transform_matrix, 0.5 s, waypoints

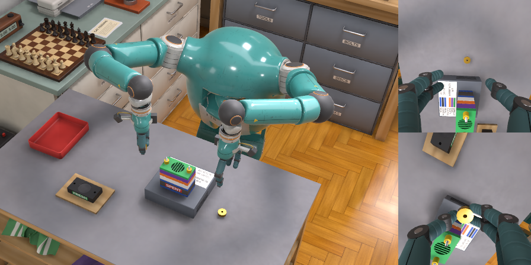R 535 -156 174, 1 0 -100, -93 -37 0, 17, tips 0 -19 145, 12 16 146, -12 15 146. L 565 126 188, 1 1 -100, 99 -14 0, 71, tips 0 45 146, 12 -44 147, -12 -44 146. Base. Camera 1637 357 1366, -70 -21 -68, -32 95 3
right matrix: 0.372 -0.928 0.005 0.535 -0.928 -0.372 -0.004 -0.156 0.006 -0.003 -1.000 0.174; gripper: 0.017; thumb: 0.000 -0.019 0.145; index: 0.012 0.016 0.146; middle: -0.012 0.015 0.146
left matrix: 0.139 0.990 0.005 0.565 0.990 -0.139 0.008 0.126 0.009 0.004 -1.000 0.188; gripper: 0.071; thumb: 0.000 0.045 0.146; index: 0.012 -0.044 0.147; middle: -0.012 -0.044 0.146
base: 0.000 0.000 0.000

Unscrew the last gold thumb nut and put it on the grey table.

right matrix: 0.281 -0.960 0.005 0.531 -0.960 -0.281 -0.005 -0.189 0.006 -0.003 -1.000 0.048; gripper: 0.002; thumb: 0.000 -0.005 0.140; index: 0.012 0.005 0.142; middle: -0.012 0.007 0.143
left matrix: 0.139 0.990 0.005 0.565 0.990 -0.139 0.009 0.126 0.009 0.004 -1.000 0.188; gripper: 0.072; middle: -0.012 -0.044 0.147
